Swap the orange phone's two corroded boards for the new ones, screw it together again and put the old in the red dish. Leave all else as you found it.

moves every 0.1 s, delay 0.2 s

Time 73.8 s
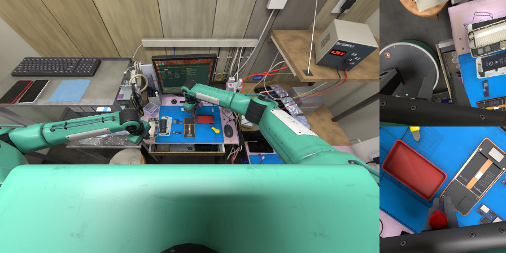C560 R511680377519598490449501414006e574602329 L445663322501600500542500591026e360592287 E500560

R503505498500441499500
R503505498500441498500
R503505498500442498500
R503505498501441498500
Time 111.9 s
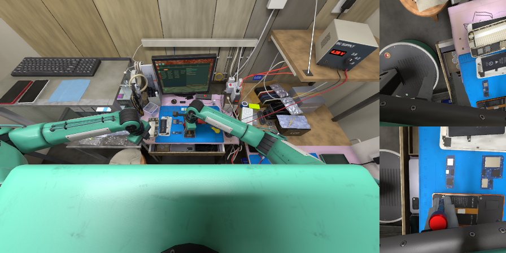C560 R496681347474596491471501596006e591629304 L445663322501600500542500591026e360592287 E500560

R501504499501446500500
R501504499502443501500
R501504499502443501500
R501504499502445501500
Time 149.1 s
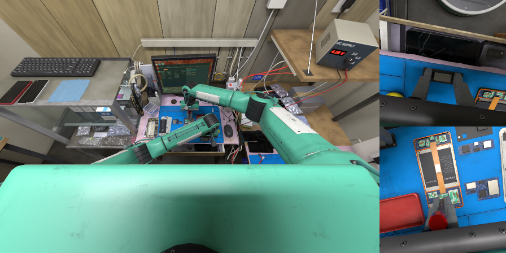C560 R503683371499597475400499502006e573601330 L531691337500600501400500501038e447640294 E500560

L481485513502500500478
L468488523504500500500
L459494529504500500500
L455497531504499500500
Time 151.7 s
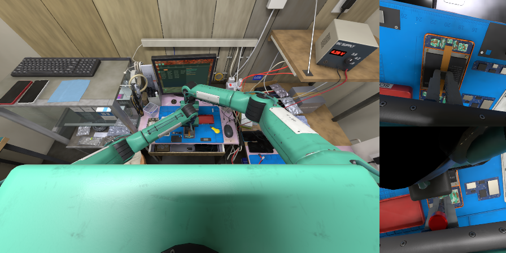C560 R503683371499597475400500502006e573601329 L504691357500600510400500500009e427637298 E500560

R501506498 L500499499
R502507498 L500498499
L500497499
L500496499
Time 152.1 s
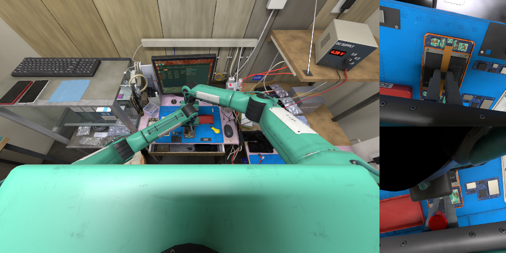C560 R503683372499597474400499502006e573601330 L504691357500599510400500500009e427637298 E500560

L500496500
L500497500
L500498500
hold
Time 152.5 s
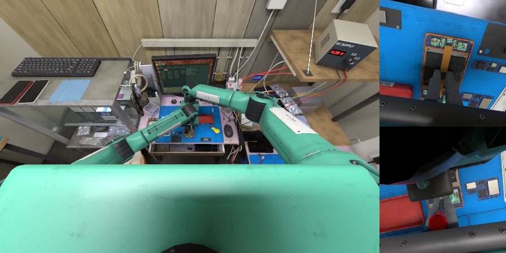C560 R503683372499597474400499502006e573601330 L504689357500600510400500500009e427637299 E500560

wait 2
R500503498 L503493498
R500500499 L508487495
L520490488
R500500499 L529498481
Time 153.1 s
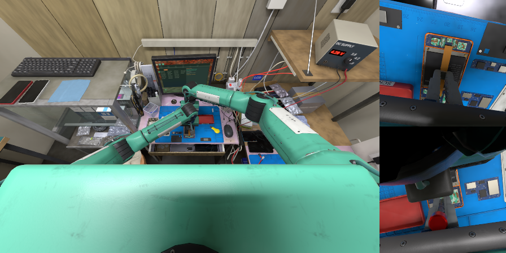C560 R503683372499597474400500502006e573601330 L505688356500600510400500500009e427636299 E500560

L532503478
L527505482
L516510489
L506513495e505500500
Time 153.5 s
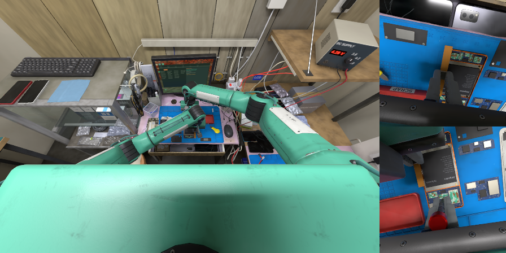C560 R503683371499597475400500502006e573601330 L516687349500600510400500500009e436639297 E500560

L501510498e501499502
L499504500500500500510e501500501
L500501499500500500509
hold
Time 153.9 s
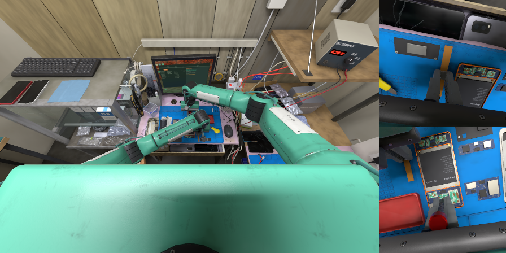C560 R503683371499597474400500502006e573601329 L519691347500600510400500500011e437639296 E500560

hold
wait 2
L500495500
L499490499501500500500
L493486498503500500500
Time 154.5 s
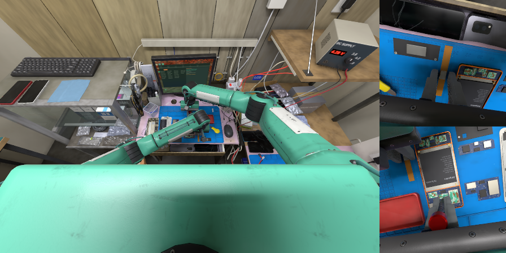C560 R503683371499597474400500502006e573601330 L519691347500600510400500500018e437639296 E500560

L484486497506500500482
L474490496511500500500
L468494495514500500500
L472497495513500500500
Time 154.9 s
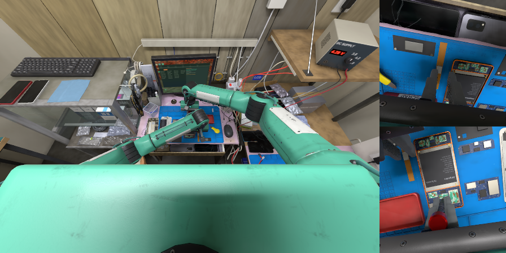C560 R503683371499597474400499502006e573601329 L514686347500599516400500500005e429640294 E500560

L479499496509500500500
L490499498505500500500
hold
hold
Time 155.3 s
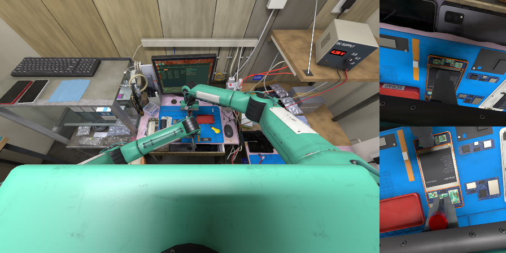C560 R503683371499597475400500502006e573601330 L504685345501595532400500500000e418640289 E500560

L500500500
hold
hold
hold
L500499500
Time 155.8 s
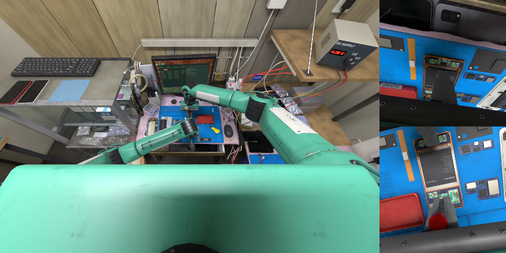C560 R503683371499597474400500502006e573601330 L504685345501595533400500500000e418640289 E500560

hold
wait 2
R500500499500501500500 L500505500500499501500e501498503
L501510500
R500502499 L501511500
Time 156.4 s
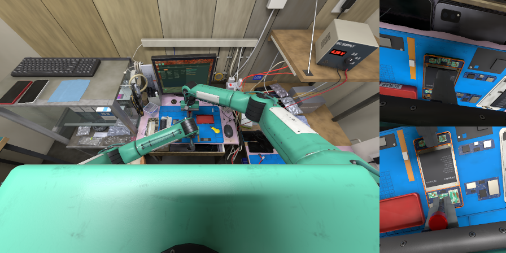C560 R503683371499597474400500503006e573601330 L504686345500595533400500500000e418640290 E500560

R501503498 L500509499
R501505498 L500506499
R502507498 L500504499
L500502499
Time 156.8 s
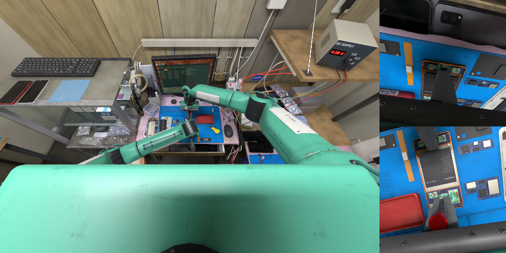C560 R503683372499597474400500503006e573601330 L504690346499595533400500500000e419641289 E500560

L500501498500500500512
hold
hold
hold
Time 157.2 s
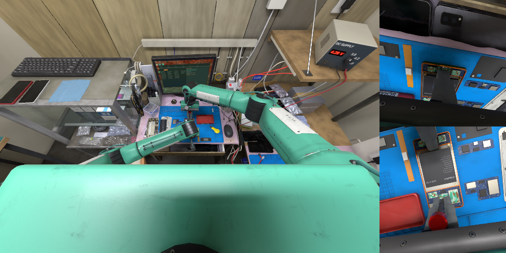C560 R503683372499597474400499503006e573601330 L504691346500594533400500500000e419641289 E500560

hold
hold
hold
hold
hold
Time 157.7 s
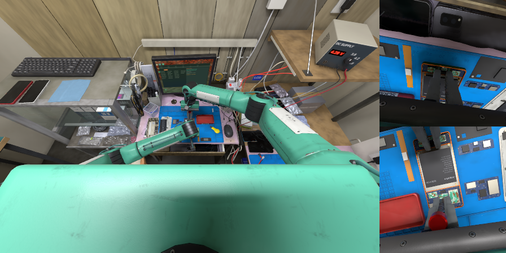C560 R503683372499597474400499503006e573601330 L504691345499595533400500500008e419641289 E500560

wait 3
L500499500
L500498500
L500497500
L500496500
L500495500
L500496499
hold
hold
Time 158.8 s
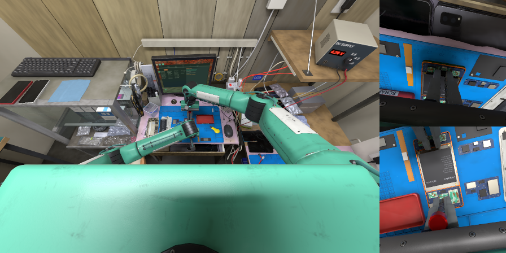C560 R503683372499597474400499503006e573601330 L504689345499595533400500500008e419641290 E500560

hold
R500503498 L504493501
R500500499 L511487502
L525489504
R500499499 L538496506
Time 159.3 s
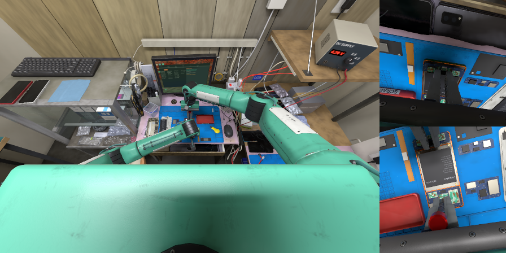C560 R503683372499597474400500503006e573601330 L506687346500595533400500500008e420641290 E500560

L545499507e542497515
L546499508500501500500
L541501507
L533503506
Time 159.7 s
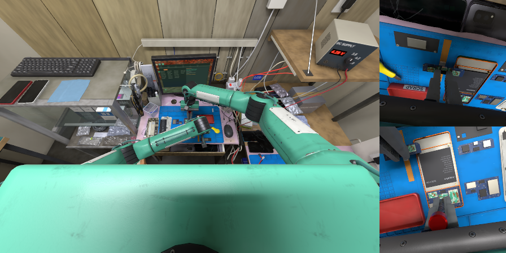C560 R503683371499597474400500503006e573601329 L523686349499595532400499500008e437640295 E500560

L521508503
L508512500
L501510499
L499505499
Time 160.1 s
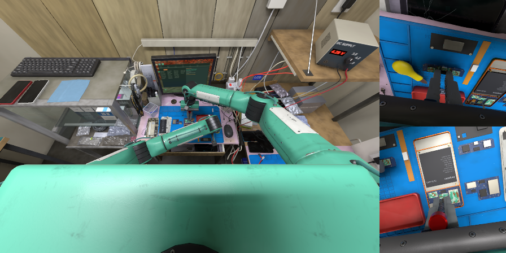C560 R503683371499597474400500503006e573601329 L533689350499595532400499500008e447639296 E500560

L500502499
hold
hold
L500500499500500500495
